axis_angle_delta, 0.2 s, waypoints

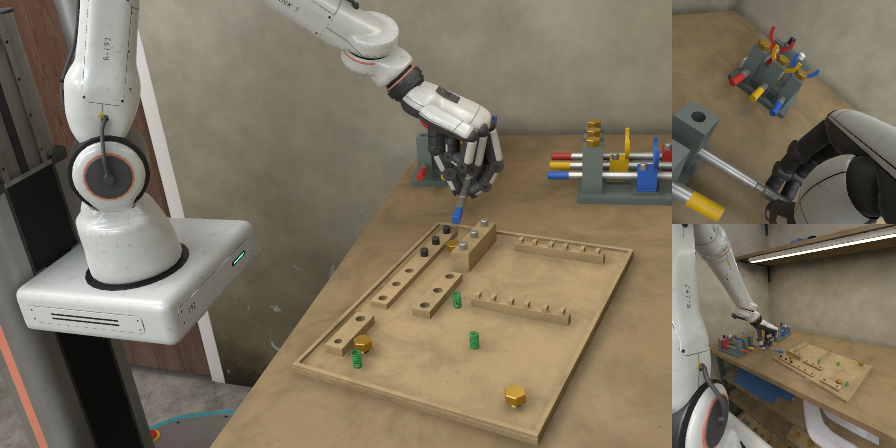R 554 282 49, 1 1 -100, 100 3 1, 7, tips 22 53 176, 35 81 179, 11 82 177, -15 61 79, -31 59 72. Base. Camera 798 -847 541, -36 83 -42, 93 34 -13

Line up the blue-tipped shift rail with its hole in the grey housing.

position: -0.2 1.2 0.0; gripper: 0.0; thumb: 0.6 3.9 -1.8; index: -0.5 -2.2 -0.9; middle: -0.3 -2.0 -1.0; ring: 0.0 0.1 0.0; little: 0.1 0.0 0.0
base: 0.0 0.0 0.0
